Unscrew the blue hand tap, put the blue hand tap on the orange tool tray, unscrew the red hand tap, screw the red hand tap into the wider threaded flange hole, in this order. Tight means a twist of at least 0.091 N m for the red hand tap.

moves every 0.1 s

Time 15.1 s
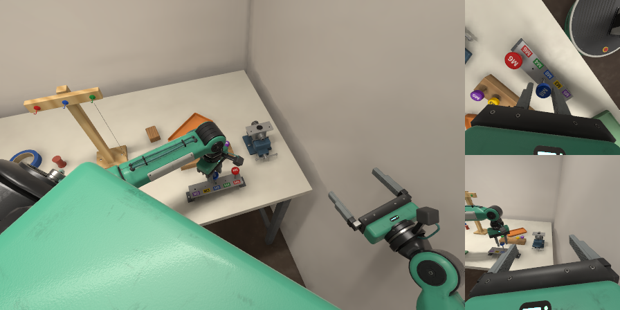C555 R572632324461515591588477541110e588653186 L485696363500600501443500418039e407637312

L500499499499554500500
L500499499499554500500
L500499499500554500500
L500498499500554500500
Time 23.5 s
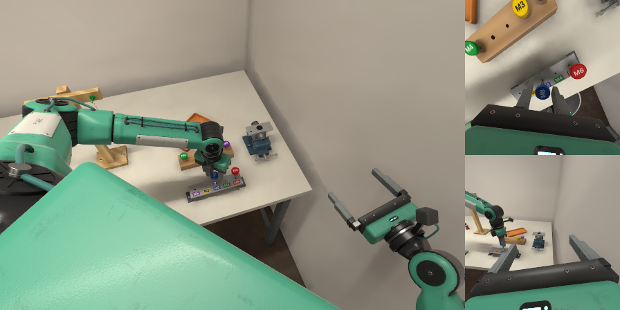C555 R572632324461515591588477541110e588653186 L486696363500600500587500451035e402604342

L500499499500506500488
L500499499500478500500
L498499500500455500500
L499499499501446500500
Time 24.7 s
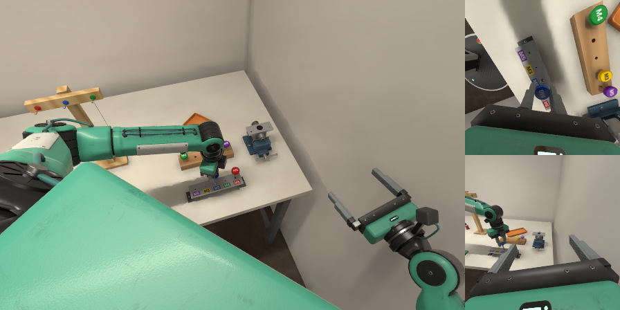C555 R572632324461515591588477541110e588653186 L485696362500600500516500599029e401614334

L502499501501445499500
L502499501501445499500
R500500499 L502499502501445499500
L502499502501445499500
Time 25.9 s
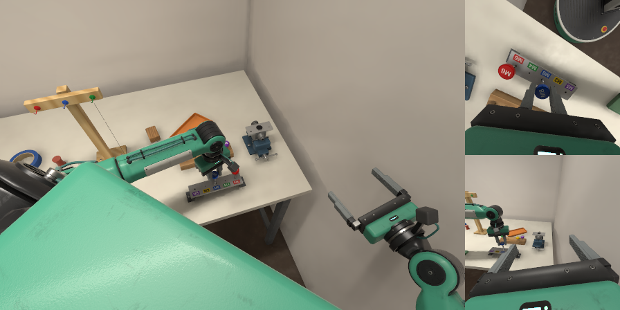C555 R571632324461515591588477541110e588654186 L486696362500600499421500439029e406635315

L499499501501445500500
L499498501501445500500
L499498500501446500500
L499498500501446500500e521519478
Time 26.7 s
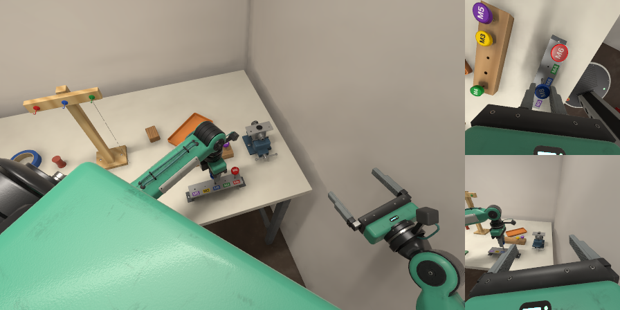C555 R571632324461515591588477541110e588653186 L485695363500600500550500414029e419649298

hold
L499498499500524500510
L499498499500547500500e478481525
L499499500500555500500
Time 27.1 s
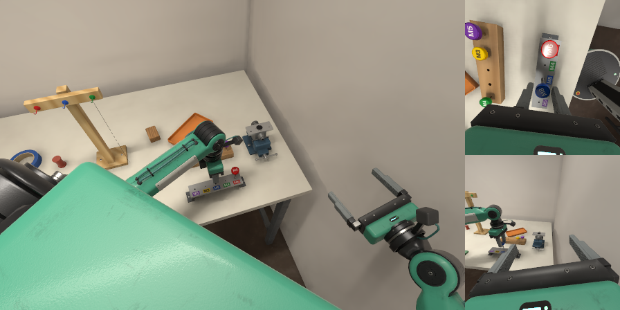C555 R571632324461515591588477541110e588653186 L485695363500600500528500404039e415646303

L500501500500556500500
L501501499500555500500
L500500499500554500500e485478525
L500499499500555500500
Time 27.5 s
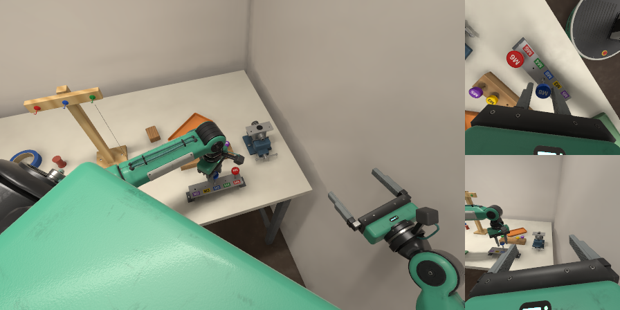C555 R572632324461515591588477541110e588653186 L485696363500600501439500421039e407636313

L500498499499555500500
L500499499499554500500
L500499499500554500500
L500499499500555500500
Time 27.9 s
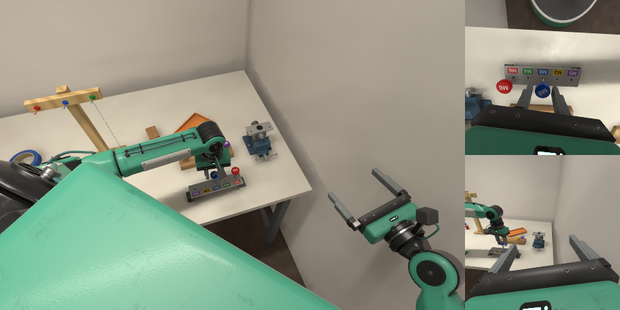C555 R572632324461515591588477541110e588653186 L485696363500600500402500482039e403628322

L500498499500554500500
L500498499500555500500
L500499499500555500500
L500499499500554501500
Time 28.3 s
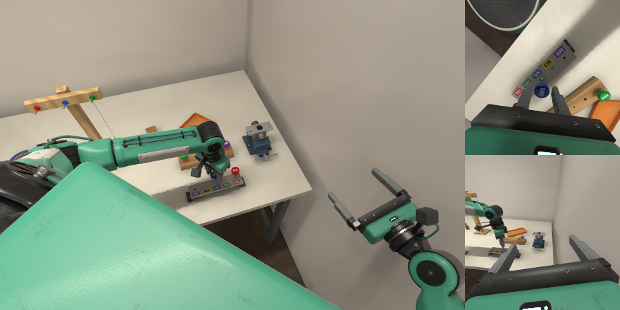C555 R572632324461515591588477541110e588653186 L485696363500600500420500561039e401621328

L500499499500555501500e500484515
L500498499500555500500
L500498499499555500500
L500499499500554501500
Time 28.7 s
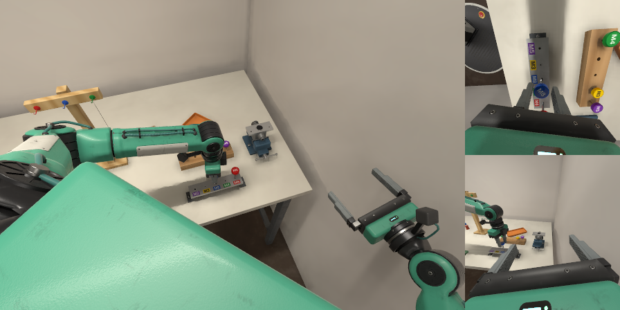C555 R572632324461515591588477541110e588653186 L485696363500600500502500600039e401615333

L500499499500554500500
L500499499500555500500
L500498500500555500500
L500498499500555500500
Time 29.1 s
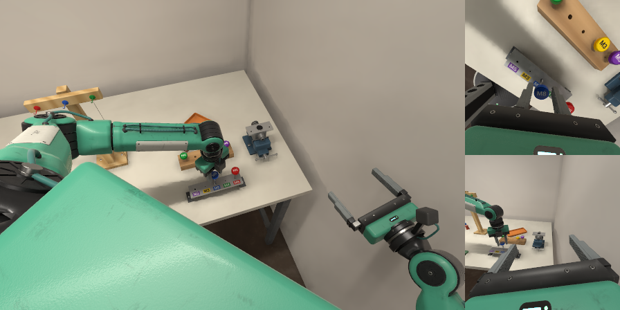C555 R572632324461515591588477541110e588653186 L485696363500600500575500566039e401610337

L500499499500555501500
L501499499500555500500
L501499499500555500500
L500499499500554500500
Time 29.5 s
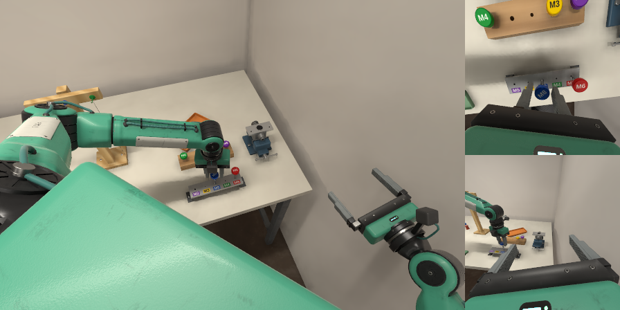C555 R572632324461515591588477541110e588653186 L485696363500600500599500488039e402606340

L500498499500551500496e503489508
L499498499501531500500
L500499499501505500488
L500500499500478500500
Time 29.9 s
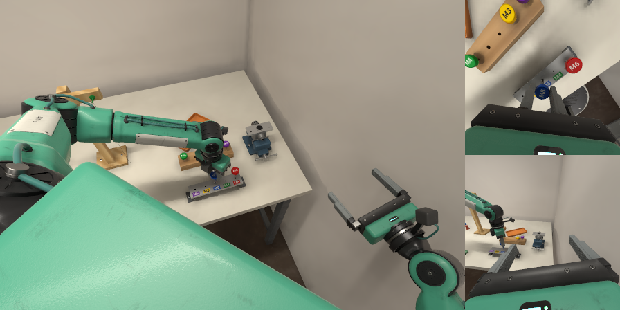C555 R571632324461515591588477541110e588653186 L486696362500600500584500445029e402603342

L499499500500456500500
L499499500500447500500
L499499499500445500500
L500499499500444500500
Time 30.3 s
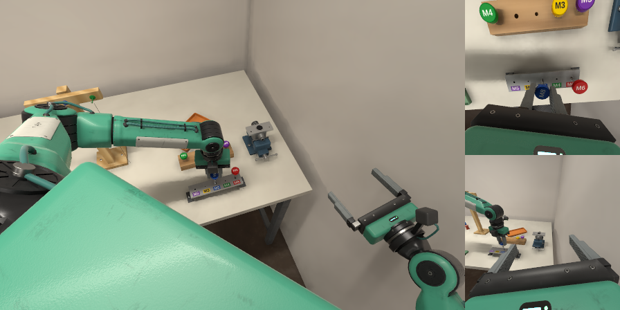C555 R571632324461515591588477541110e588653186 L485696363500600500600500505029e401607339

L500500499500444499500
L501500499501446499500
L501500500501445500500
L501500500500445500500
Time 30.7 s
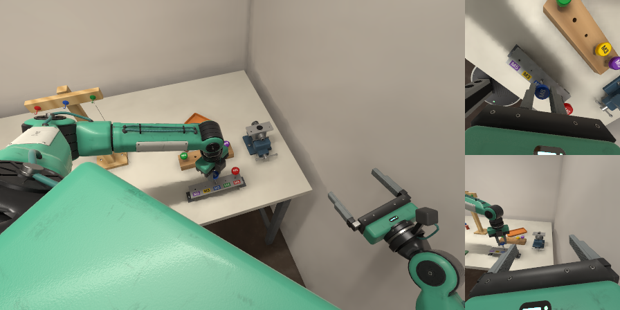C555 R572632324461515591588477541110e588653186 L485696363500600500563500578029e401612336

L501500500500446499500
L502500500501445499500e501510493
L502500501501445499500
L502500501501445499500
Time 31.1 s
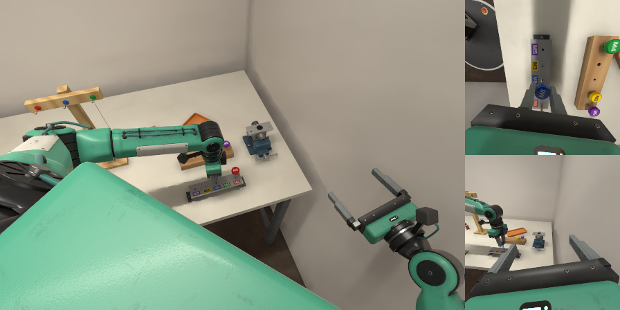C555 R572632324461515591588477541110e588653186 L485696362500600500475500597029e401616332

L502500502501445499500
L501500502501445500500
L501500502501446500500
L501500503501446499500
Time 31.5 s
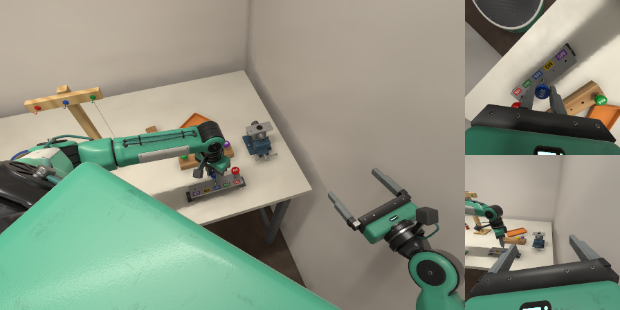C555 R572632324461515591588477541110e588653187 L485696362499600500411500546029e401623327

L501500503501446499500
L500500502501445499500
L500500502501445500500
L500500502501445500500
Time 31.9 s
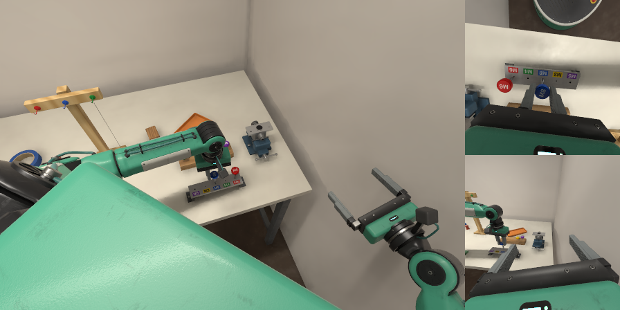C555 R572632324461515591588477541110e588654186 L486695362500600499406500466029e404630320

L499500502501445499500
L499500501501445499500e510518481
L499499501501446500500
L499499501501445500500
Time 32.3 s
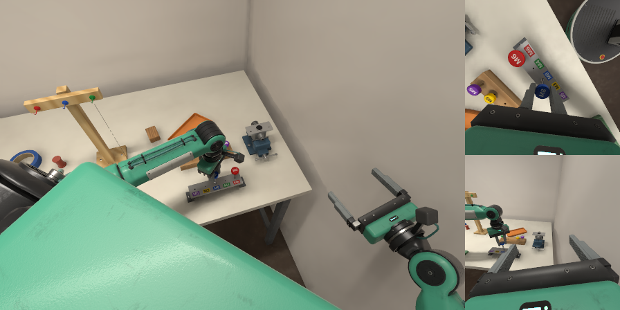C555 R571632324461515591588477541110e588653186 L485695363500600500452500412029e408639311

L499498500501445500500
L499498500500446500500e521520477
L499498499500449500500e525521475
L499498499500468500500
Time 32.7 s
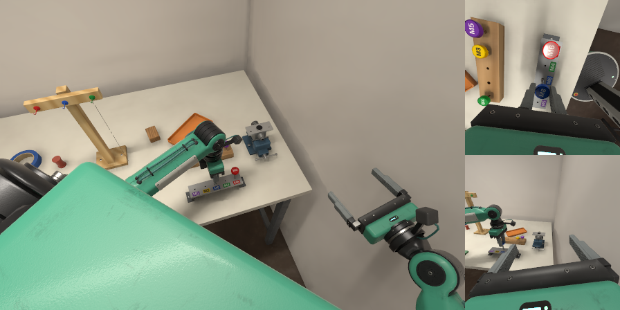C555 R571632324461515591588477541110e588653186 L485695363500600500541500409029e417648300

L499498499500489500500
hold
hold
L499498499500523500510
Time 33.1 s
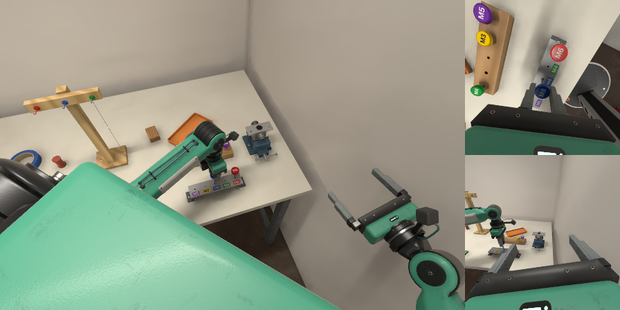C555 R571632324461515591588477541110e588653186 L485695363500600500550500413029e419649298

L499499499500547500500
L499499500500555500500
L500500500500556500500
L501500499500555500500e482478526
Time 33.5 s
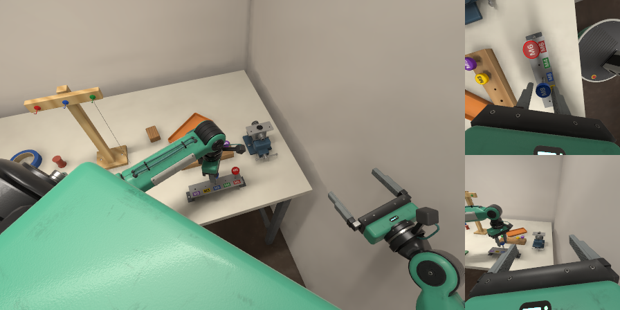C555 R572632324461515591588477541110e588653186 L486695363500600500477500403039e411642308

L500500498500555500500
L499499499500555500500
L500499499500555500500
L500499499499555500500
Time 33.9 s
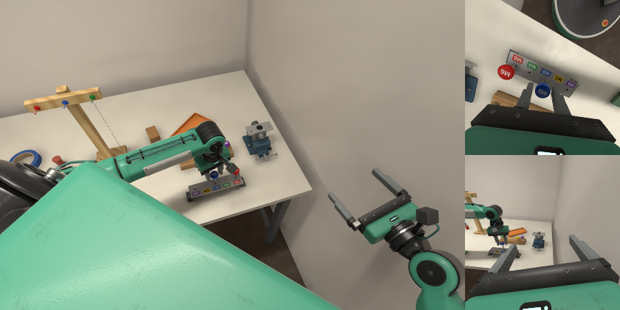C555 R572632324461515591588477541110e588653186 L485695363500600501412500453039e405632317

L500499499499554500500
L500499500500554500500e494480519
L500498500500555500500
L500498499500555500500
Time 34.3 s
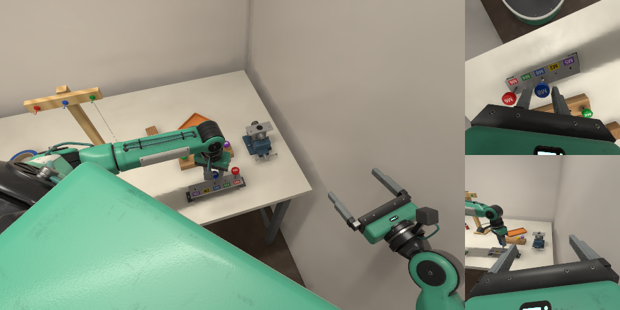C555 R572632324461515591588477541110e588653186 L485696363500600500406500533039e402624325

L500499499500555500500
L500499499500554500500
L500499499500554500500
L500498499500555501500
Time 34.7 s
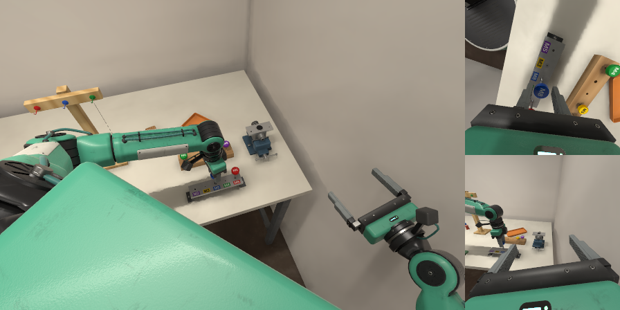C555 R572632324461515591588477541110e588653186 L485696363500600500452500588039e401618330

L500498499500555501500
L500499499500554500500
L500499499500555500500
L501499499500555500500
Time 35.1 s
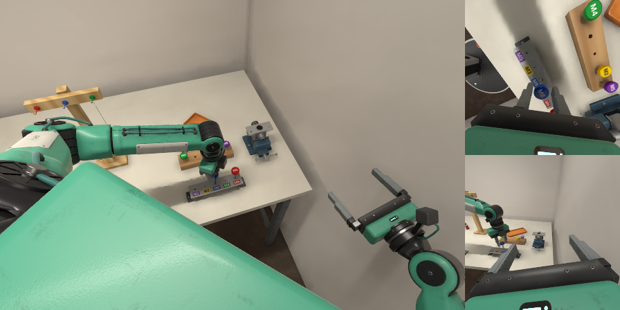C555 R572632324461515591588477541110e588653186 L485696363500600500542500591039e401613335

L500499499500555500500
L500499499500555500500
L500498499500554500500e503487511
L500498499500555501500
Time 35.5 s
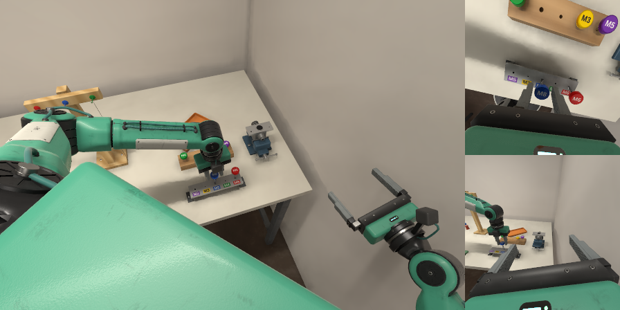C555 R572632324461515591588477541110e588653186 L485696363500600500595500530039e401608339

L500499499500555500500
L500499499500554500500
L500499499501551500496
L500499499500531500500
